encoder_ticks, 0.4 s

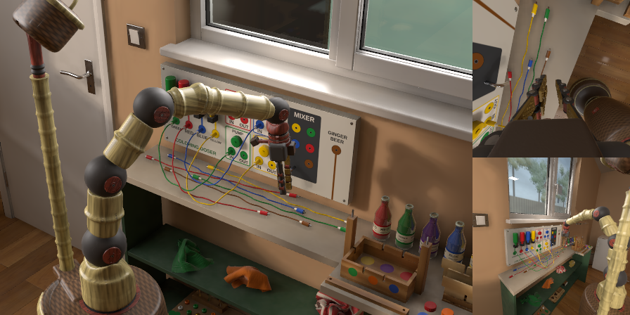R joints 2 6 25 79 -3 63 46, 644 -35 153, 11 -5 -99, -73 -68 -5, 20. Torso joints 16. Base. Camera -512 -1530 1346, 47 73 -50, 84 -54 0
2074,2122,2333,2948,2016,2761,2573,20,16,0,0,2048

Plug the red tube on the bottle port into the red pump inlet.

2066,2185,2366,2944,2044,2724,2710,20,16,0,0,2048
